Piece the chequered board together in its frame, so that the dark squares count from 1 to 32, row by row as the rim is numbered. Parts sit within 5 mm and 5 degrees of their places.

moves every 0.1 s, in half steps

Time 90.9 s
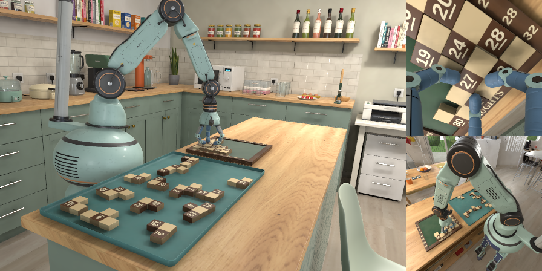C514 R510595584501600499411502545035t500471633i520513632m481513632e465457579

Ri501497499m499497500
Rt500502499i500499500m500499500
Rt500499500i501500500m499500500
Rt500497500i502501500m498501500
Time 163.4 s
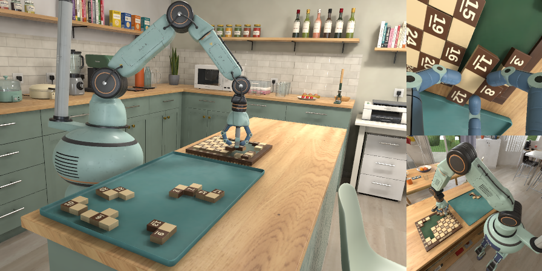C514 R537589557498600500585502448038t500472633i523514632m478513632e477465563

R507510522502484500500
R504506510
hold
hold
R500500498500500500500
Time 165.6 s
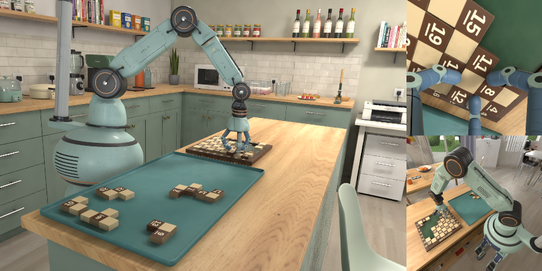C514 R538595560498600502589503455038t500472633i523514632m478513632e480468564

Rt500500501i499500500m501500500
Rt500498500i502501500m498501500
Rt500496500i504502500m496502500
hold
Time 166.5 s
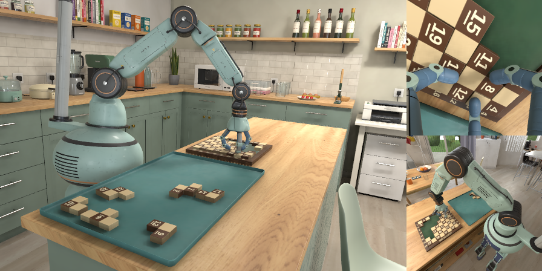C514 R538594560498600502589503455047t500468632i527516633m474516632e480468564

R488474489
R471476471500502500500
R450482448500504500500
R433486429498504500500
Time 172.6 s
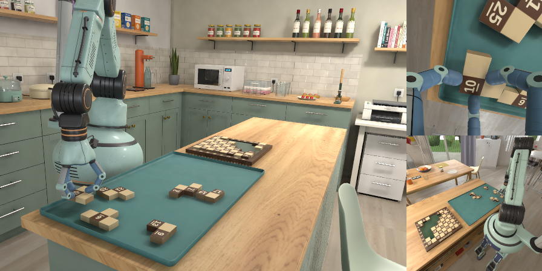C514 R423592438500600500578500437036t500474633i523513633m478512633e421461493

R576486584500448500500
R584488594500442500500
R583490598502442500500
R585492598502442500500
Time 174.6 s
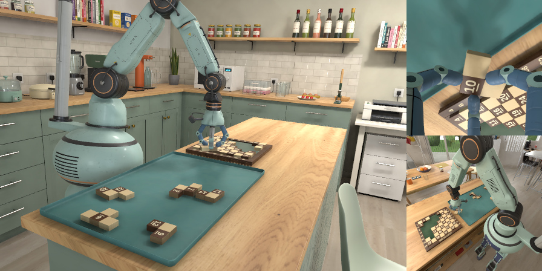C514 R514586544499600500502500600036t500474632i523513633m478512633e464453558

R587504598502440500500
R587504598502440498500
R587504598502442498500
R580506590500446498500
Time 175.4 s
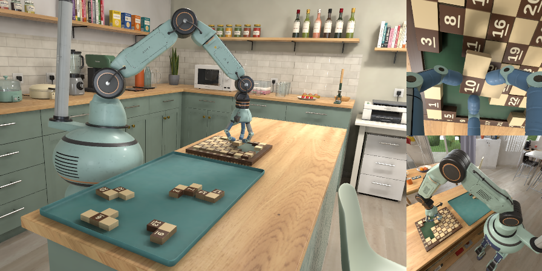C514 R544589580499600500433499575036t500474632i523513633m478512633e479470574

R517508519500488498500
R508504508
hold
hold
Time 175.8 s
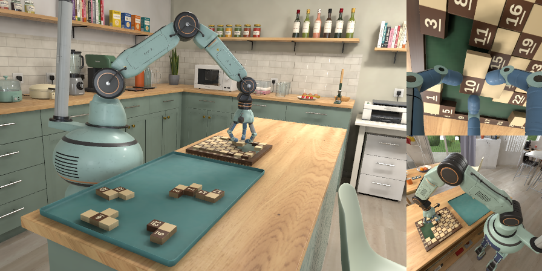C514 R547590582499600500429500571036t500474632i523513633m478512633e480472575

hold
hold
R500502500
R500506500502500500500
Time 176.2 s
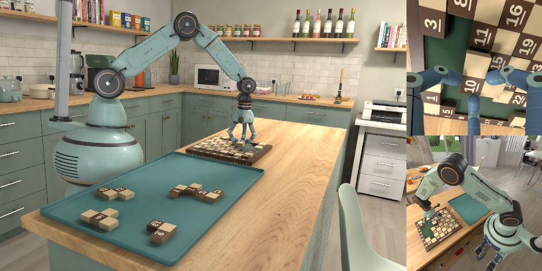C514 R547591582500600500429500571036t500474632i523513633m478512633e480472575

R500508500502500502500
R500508500
R500506500
R500504500t500502500
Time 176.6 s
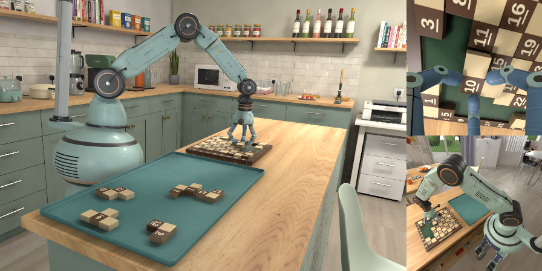C514 R547592582499600501430499571036t500474633i523513633m478512633e481473575

R500506500
R500508500m507499497
R500510500
R500508500
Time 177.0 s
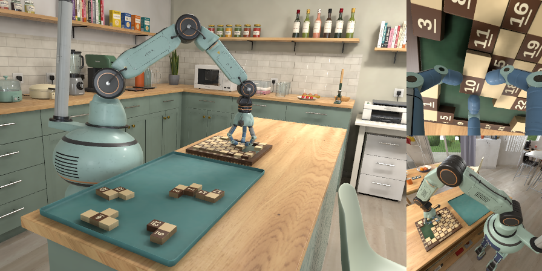C514 R547594582499600501430499571036t500474633i523512633m478512633e482474575

R500508500t500501499i495498497m505499497
R500506498
R498504498
R498502498i495499498
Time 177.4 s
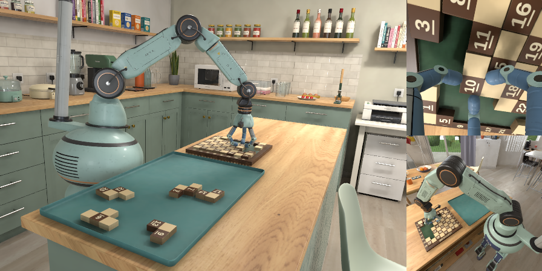C514 R547595582499600501430499571036t500473633i523512633m478512632e483474575

Rm504499498
hold
Ri494499497
hold
hold
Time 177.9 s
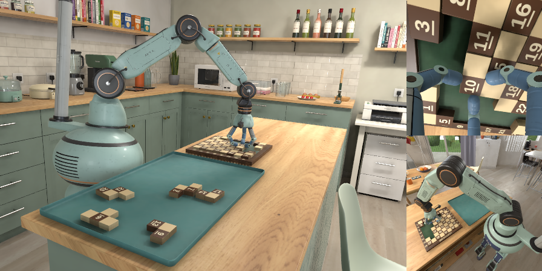C514 R547595582499600501430499571036t500474633i523512633m478512633e483474575

Ri497499499m502500499
Rt500500501i500500501m501500500
Rt500498500i502501500m498501500
Rt500495500i504502500m496502500
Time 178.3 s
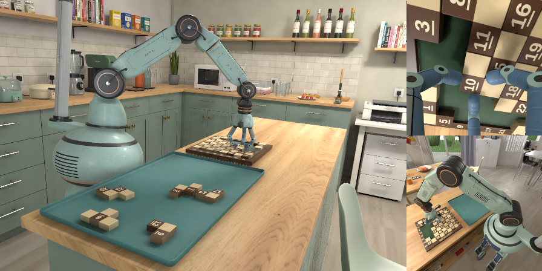C514 R547595582499600501430499571038t500473633i524513633m477513633e483474575

Rm495503500
Ri503502500
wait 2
Ri500501500
hold
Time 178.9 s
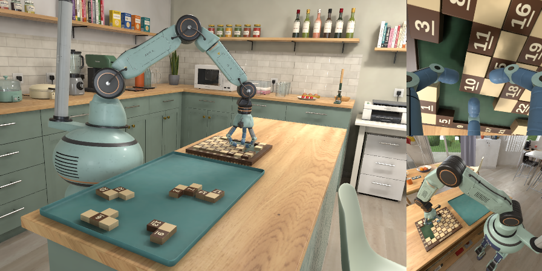C514 R547595582499600501430499571047t500469633i527515633m473515633e483474575

R500492500
R500480500
R489472487500506500500
R471474469500514500500
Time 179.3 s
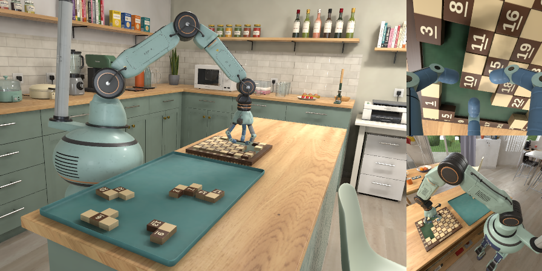C514 R546592581499600501431499572047t500469633i527516633m473515633e481472574

R453480444500522500500
R434486421500530500500
R422490408500536500500
R417492402500540502500
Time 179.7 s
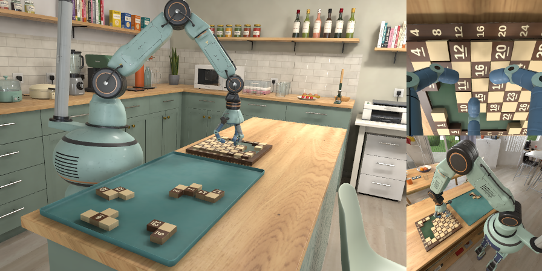C514 R530588562500600501451499587047t500469633i527516633m473515633e473462567

R415494402500540502500
R413496400500540502500
R415496400498540500500
R417498402498540500500
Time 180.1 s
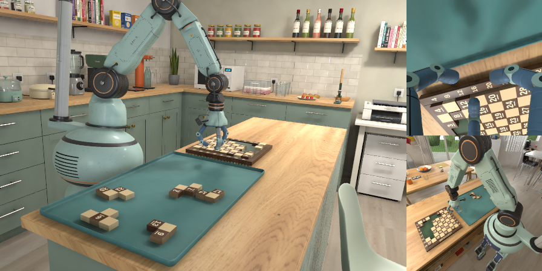C514 R512587541500600502480498598047t500469633i527516633m473515633e464454557

R415500402498540502500
R415500400498540502500
R415500398500540502500
R415500400500540502500
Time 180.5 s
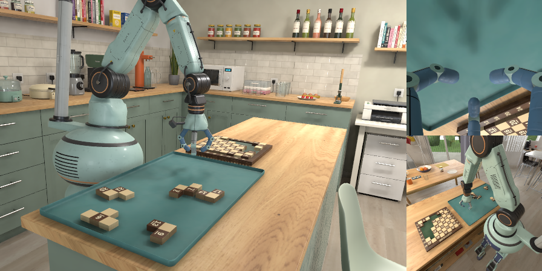C514 R495587521500600502507498600047t500469633i527516633m473515633e457450546

R417502400498540502500
R415502398498540502500
R415504400498540502500
R415504400498540502500
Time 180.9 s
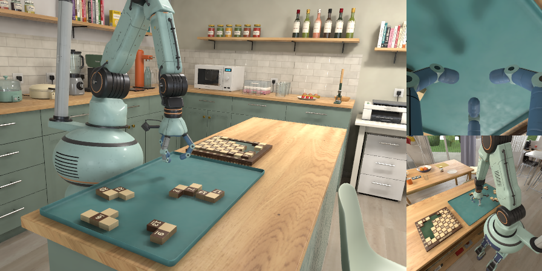C514 R477587500501600502536498593047t500469633i527516633m473515633e450448533

R415506398498540502500
R415506398498540502500
R415508396498540502500
R415508398498540502500
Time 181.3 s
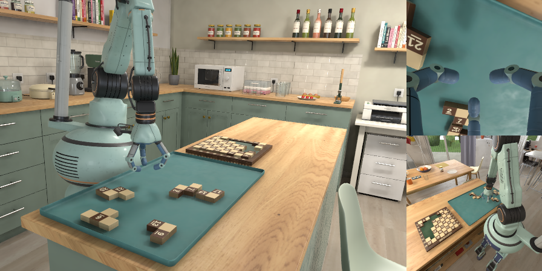C514 R457588475501600502565498576047t500469633i527516633m473515633e442450518

R418510404498538502500
R426510412498534502500
R438512423498530502500
R453512440498524502500
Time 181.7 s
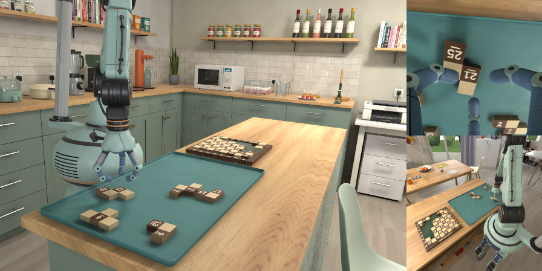C514 R442591458501600501582498557047t500469633i527516633m473515633e433454505

R466512456498516502500
R479510473498510502500
R489508485
hold
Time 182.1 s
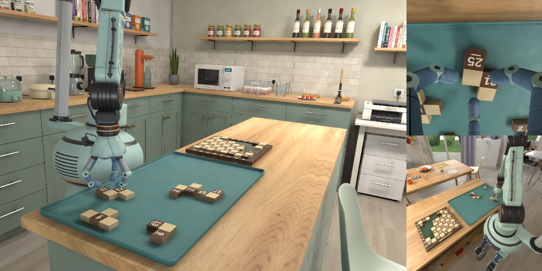C514 R438593453500600500585499552047t500469633i527516633m473515633e430457500

hold
hold
R500514500
R500526500
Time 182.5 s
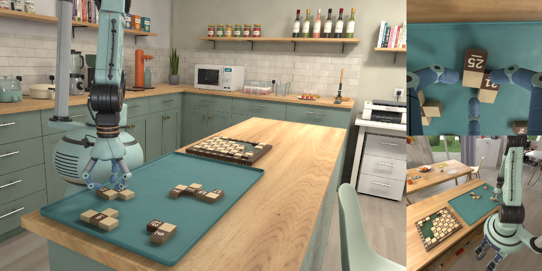C514 R438595453500600500585500552047t500469633i527516633m473515633e430458499

R502526500
R502518500
R500512500
R500508500
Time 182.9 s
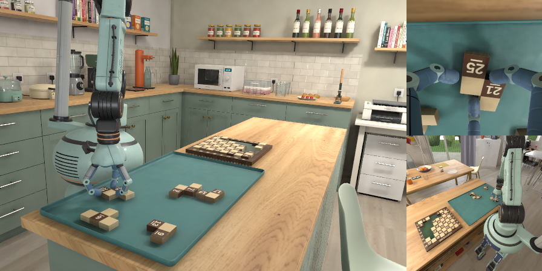C514 R438598453500600500585500552047t500469633i527516633m473515633e431460497

hold
R500500500
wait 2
Rt500504500i495497500m505498500
hold
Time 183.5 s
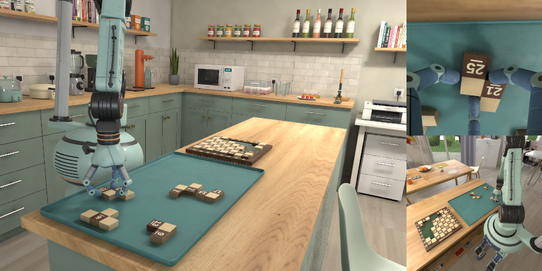C514 R438599453500600500585500552045t500469633i526515633m474515633e431460496

Rm504498500
Rt500506500i495497500m504497500
Ri495497500m504497500
Rt500500499i499500499m501500499
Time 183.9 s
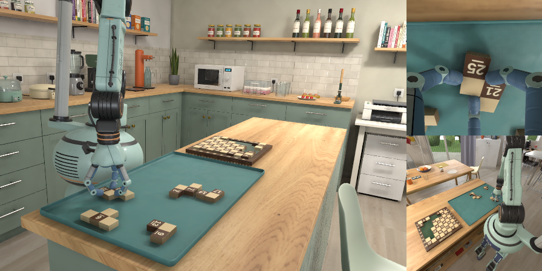C514 R438598453500600500585500552036t500474634i522513634m477513633e431460496

Rt500501498i496498497m504498498
Rt500503497i494497496m506497496
Rm505497497
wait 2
R500482500
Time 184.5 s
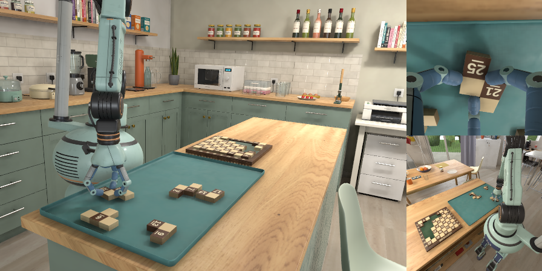C514 R438598453500600500585500552036t500474633i523513633m477513633e431460496

R502464504
R515464525
R534474548500498500500
R552482575
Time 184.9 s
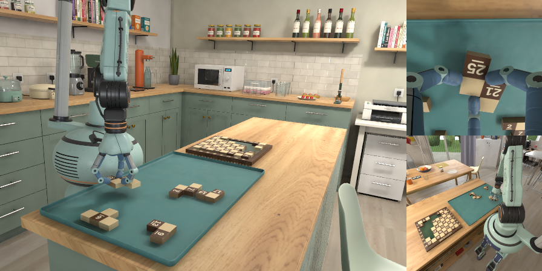C514 R443591460500600500585500553036t500474633i522513633m477513633e433455504

R564486593500496500500
R569488603
R573490608502496500500
R573492610502494500500
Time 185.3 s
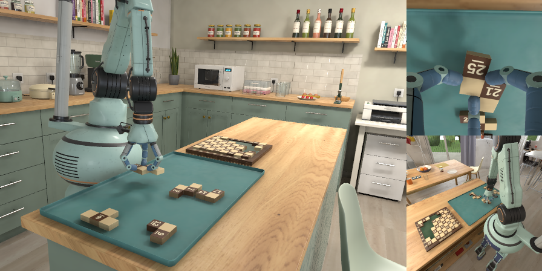C514 R458589482499600499583501555036t500474633i522513633m477513633e441450519

R573492612502494498500
R573492612502496498500
R573494610502496498500
R573496610502496498500
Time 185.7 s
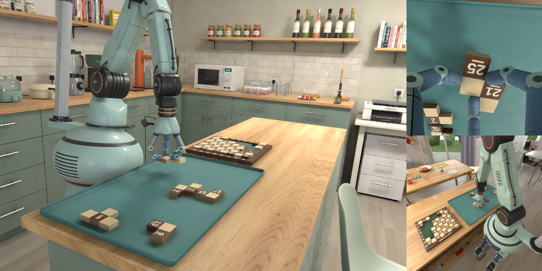C514 R471588504499600499581501558036t500474633i522513633m477513633e448447535

R573496612502496498500
R571496612502496498500
R571496610502494498500
R571496612
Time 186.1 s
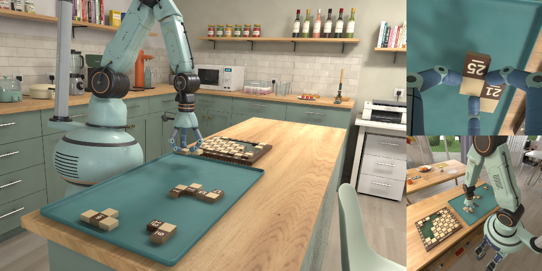C514 R488587531500600498579501561036t500474633i522513633m477513633e453447551

R571498612504496498500
R573498614504496500500
R573498616502494500500t500503499m506498497
R571500616502494498500
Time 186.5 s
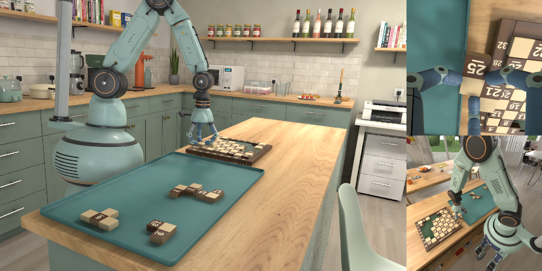C514 R501586552499600499577501563036t500474633i522513633m477513633e457449563

R571502616
R569502613502496498500
R569502613502494500500
R569504613
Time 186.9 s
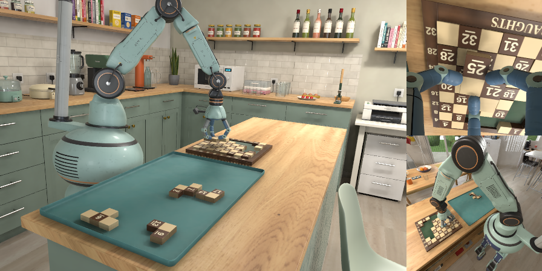C514 R517587580499600498575501566036t500474633i523513633m477513633e463455574

R567506611502496498500
R561506603502496498500
R554508591502496500500
R545510572
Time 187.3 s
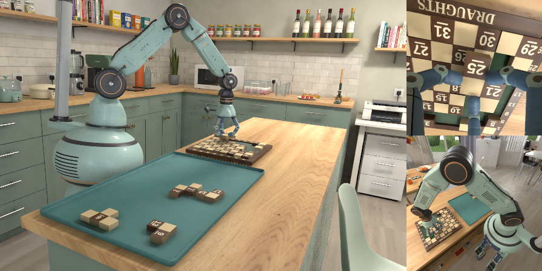C514 R529589601499600499573501568036t500474633i523513633m477513633e469463584

R533510556502498498500
R522510539
R513508523
R506506510
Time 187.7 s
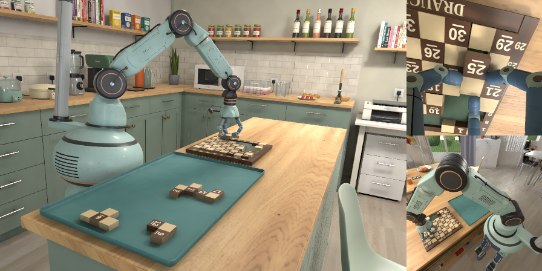C514 R533590609500600499573501569036t500474633i523513633m477513633e473468588

R502502502
hold
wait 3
R500504498500498502500
R500508498
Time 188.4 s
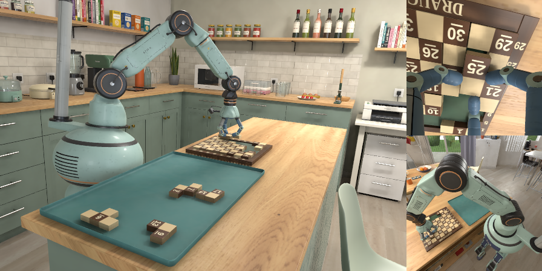C514 R533591609500600499572501569036t500474633i523513633m477513633e473469588

R502508500
R502506500
R500504500
R500504500
